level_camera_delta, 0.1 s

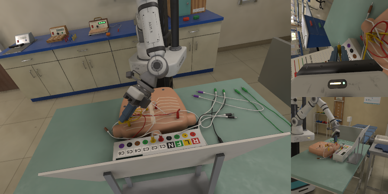R -138 413 410, -65 63 -42, 29 72 63, 11. Base. Camera 1374, -9 62 78, 99 14 0

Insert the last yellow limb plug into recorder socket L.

R535493499477504487489 B500500500
